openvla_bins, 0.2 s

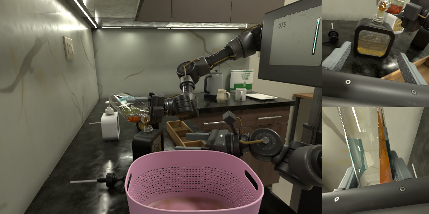R -110 7 646, -94 5 -34, -10 91 40, 54. L 73 108 547, -90 5 44, 41 -23 88, 90. Camera 331, -3 -97 -25

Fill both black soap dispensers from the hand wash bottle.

128 128 128 129 128 129 101 128 128 128 128 128 128 209
